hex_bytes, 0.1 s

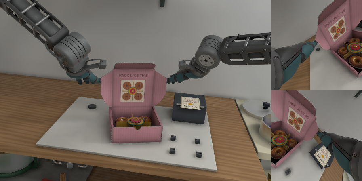R 178 369 857, 0 100 4, -27 -3 96, 30, tips 57 103 74, 27 143 97, 5 153 102, -17 145 98. L -144 372 812, -1 100 3, 1 3 -100, 30, tips 55 -104 74, 27 -143 97, 5 -153 102, -17 -142 101. Base. Camera 497, 2 38 93, 100 -5 0

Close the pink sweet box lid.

8547DE803800800800B167F38007FF8008008008008008008008008008548227FA80080080DB04800800800800800800800800800800800800800800800
